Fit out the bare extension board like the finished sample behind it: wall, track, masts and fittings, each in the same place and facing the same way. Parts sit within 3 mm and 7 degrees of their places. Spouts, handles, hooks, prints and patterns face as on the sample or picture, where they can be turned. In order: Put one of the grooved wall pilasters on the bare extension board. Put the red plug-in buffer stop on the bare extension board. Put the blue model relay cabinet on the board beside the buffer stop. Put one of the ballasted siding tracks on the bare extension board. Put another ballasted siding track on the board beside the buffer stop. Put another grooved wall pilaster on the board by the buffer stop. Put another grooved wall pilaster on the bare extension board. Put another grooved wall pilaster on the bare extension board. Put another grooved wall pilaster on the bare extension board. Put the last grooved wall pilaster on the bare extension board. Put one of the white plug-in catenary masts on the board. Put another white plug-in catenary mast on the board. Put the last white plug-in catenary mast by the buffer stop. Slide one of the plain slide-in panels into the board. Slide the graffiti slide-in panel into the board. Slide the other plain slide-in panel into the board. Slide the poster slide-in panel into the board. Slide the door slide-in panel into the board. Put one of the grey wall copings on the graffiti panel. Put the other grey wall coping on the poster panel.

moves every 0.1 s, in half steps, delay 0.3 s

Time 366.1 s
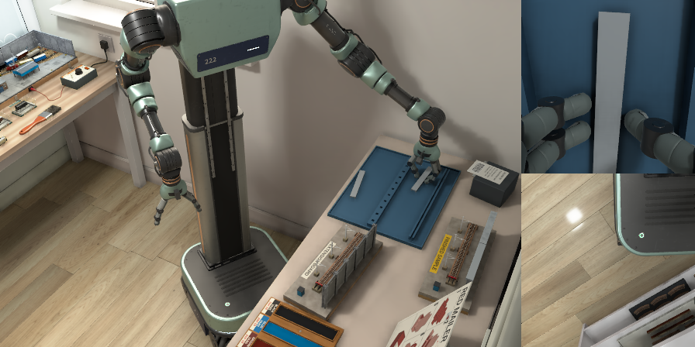C540 R418847608500600500589500546126t500425646i512574647m488574647e390741664 L631839637501600499419501558023t500521645i512480646m488480646e572744677

Lt500495500i500504500m500505500
Lt500497500i500504500m500505500
Lt500498500i500501500m500501500
Lt500495498i500502499m500503499
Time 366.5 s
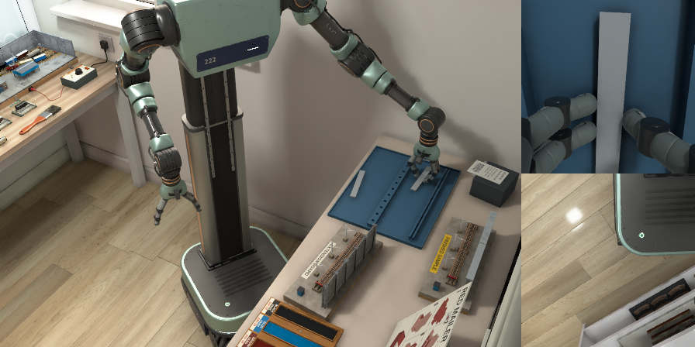C540 R418848608500600500589500546126t500425646i512574647m488574647e390741664 L630839637501600499419501558017t500519646i512484646m488485647e572744677

Lt500494498
Lt500493498i500503499m500504499
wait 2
L499496497
L496488494
L486480479
L470474461
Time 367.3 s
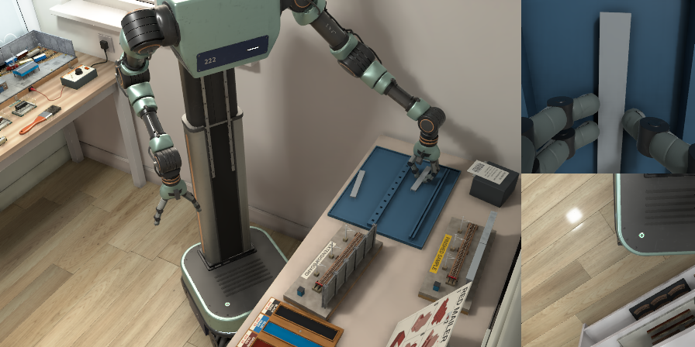C540 R418848608500600500589500546126t500425646i512574647m488574647e390741664 L630839637501600499419501558016t500519646i512486646m488486647e572744677

L452468438
L443460422
L439458416
L439460416
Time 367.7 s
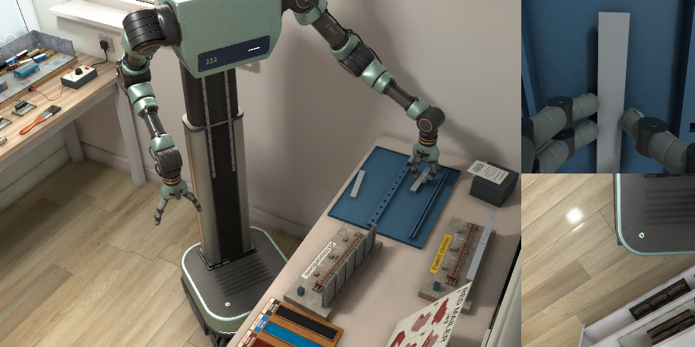C540 R418847608500600500589500546126t500425646i512574647m488574647e390741664 L627836631501600499419501558015t500518646i512485647m488486647e570746679

L439460416
L439458416
L439458416
L438458413
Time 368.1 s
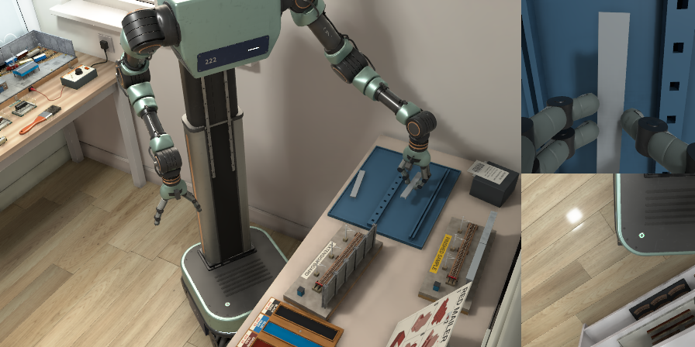C540 R418847608500600500589500546126t500425646i512574647m488574647e390741664 L614827613501600499419502558015t500518646i512485647m488486647e564751673

L438458413
L439460416
L438460418
L440460419
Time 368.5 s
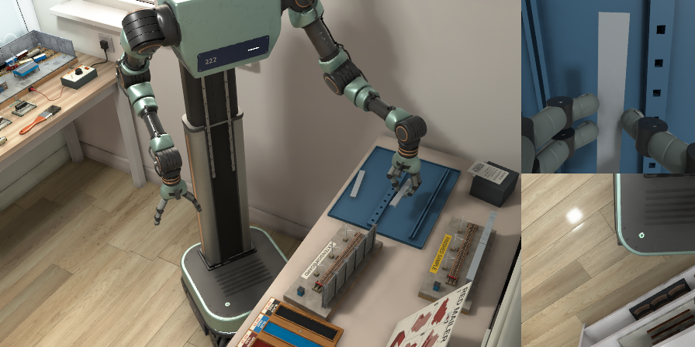C540 R418847608500600500589500546126t500425646i512574647m488574647e390741664 L602820597501600499419502558015t500518646i512485647m488486647e558754664

L441458417
L440460419
L437458415
L437458415m500505498
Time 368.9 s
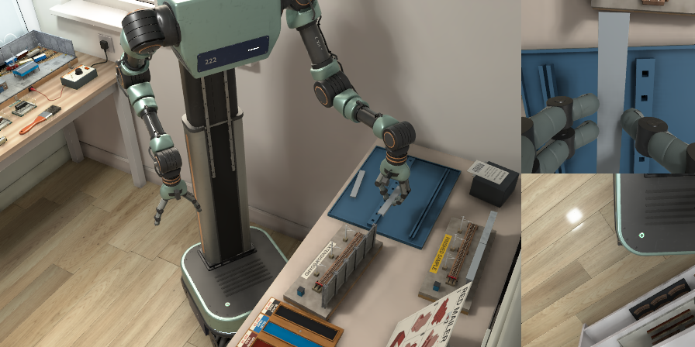C540 R418847608500600500589500546126t500425646i512574647m488574647e390741664 L588810577501600499419502558015t500518646i512485647m488486647e547754644

L437460415498502499500
L438468418
L448494429
L458522441
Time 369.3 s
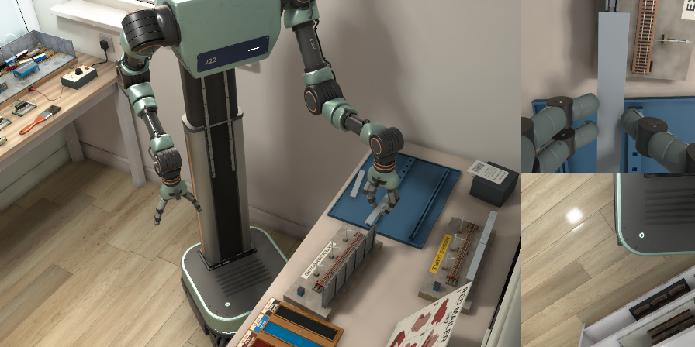C540 R418847608500600500589500546126t500425646i512574647m488574647e390741664 L577803561501600499419501558015t500518646i512485647m488486647e540751632

L477540471
L493542492
L501536503
L500528504
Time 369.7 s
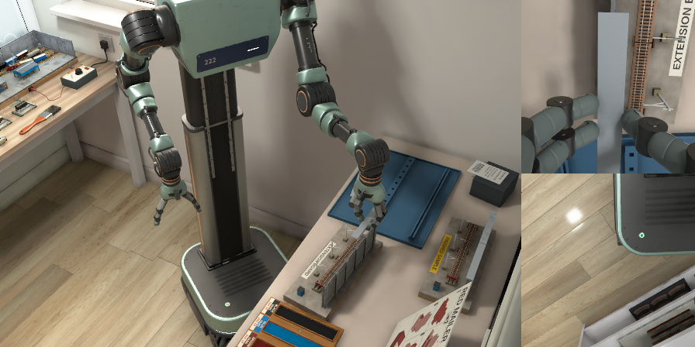C540 R418848608500600500589500546126t500425646i512574647m488574647e390741664 L565802545502600499419502559015t500518646i512485647m488486647e534744619

hold
hold
hold
L502502501500502500500
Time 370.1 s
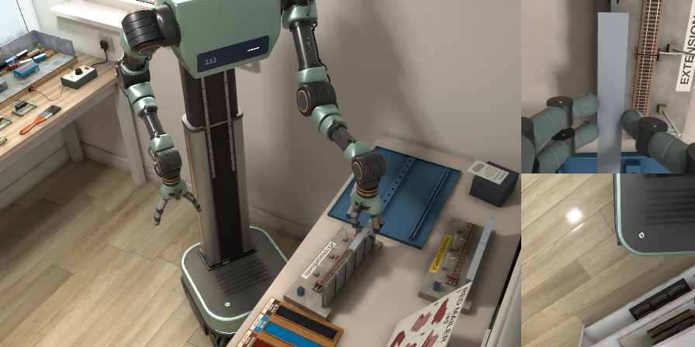C540 R418847608500600500589500546126t500425646i512574647m488574647e390740664 L564809543502600499419502559015t500518646i512485647m488486647e534743618

L504504502502504501500
L504504502502504501500
L502504501502504501500
hold
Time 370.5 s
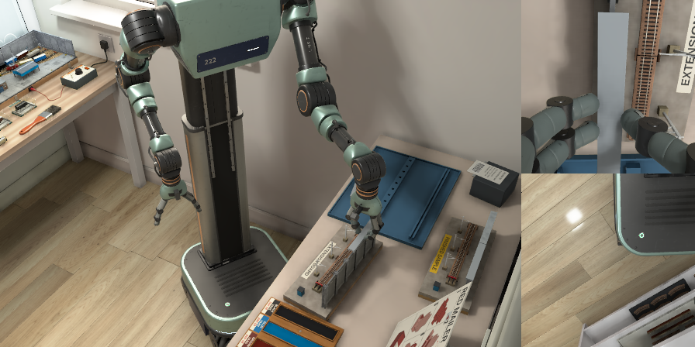C540 R418848608500600500589500546126t500425646i512574647m488574647e390740664 L564810543502600499420502560015t500518646i512485647m488486647e534743618

hold
hold
L499500502
L501504503
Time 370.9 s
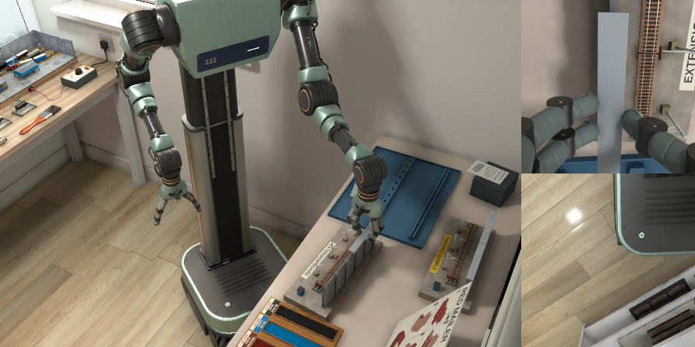C540 R418848608500600500589500546126t500425646i512574647m488574647e390740664 L565811543501600500421501562015t500518646i512485647m488486647e535742617

L501504503
L499504502
L499504502
L499506502
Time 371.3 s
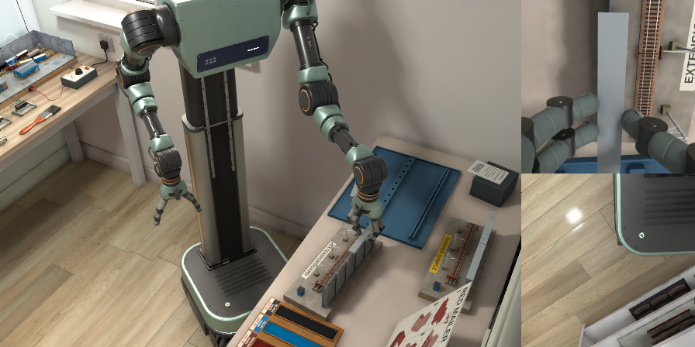C540 R418848608500600500589500546126t500425646i512574647m488574647e390740664 L565812543501600500421501562015t500518646i512485647m488486647e536742617

hold
hold
hold
Lt500496499m500504498
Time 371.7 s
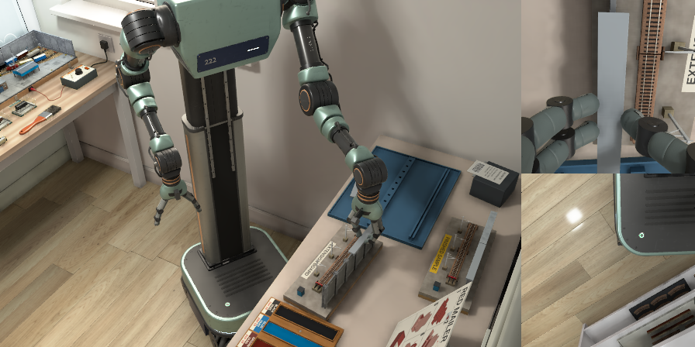C540 R418848608500600500589500546126t500425646i512574647m488574647e390740664 L565814543501600500421501562015t500518646i512485647m488486647e536742616

Lt500499500i500501500m500501500
Lt500501500i500499500m500499500
Lt500502500i500498500m500498500
Lt500503500i500496500m500497500
Lt500504500i500496500m500496500
Lt500502500i500496500m500495500
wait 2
